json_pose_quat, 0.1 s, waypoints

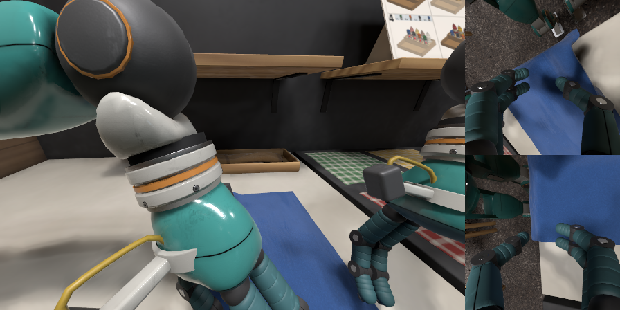R 262 -176 56, -25 28 -93, 97 0 -26, 37, tips 0 -28 145, 12 26 146, -12 27 146. L 264 -24 47, -24 -28 -93, 56 74 -37, 37, tips 0 28 146, 12 -27 147, -12 -26 146. Base. Head -5 22. Camera 200 -8 250, 92 -8 -38, -9 -100 0
{"right": {"position": [0.262, -0.176, 0.056], "rotation": [0.190, -0.707, -0.682, -0.009], "gripper": 0.037, "thumb": [0.000, -0.028, 0.145], "index": [0.012, 0.026, 0.146], "middle": [-0.012, 0.027, 0.146]}, "left": {"position": [0.264, -0.024, 0.047], "rotation": [0.072, -0.312, -0.931, 0.175], "gripper": 0.037, "thumb": [0.000, 0.028, 0.146], "index": [0.012, -0.027, 0.147], "middle": [-0.012, -0.026, 0.146]}, "base": [0.000, 0.000, 0.000], "head": [-0.088, 0.386]}

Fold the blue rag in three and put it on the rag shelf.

{"right": {"position": [0.273, -0.176, 0.090], "middle": [-0.012, 0.026, 0.146]}, "left": {"position": [0.274, -0.023, 0.087], "thumb": [0.000, 0.029, 0.145], "middle": [-0.012, -0.026, 0.147]}, "base": [0.000, 0.000, 0.001], "head": [-0.082, 0.388]}
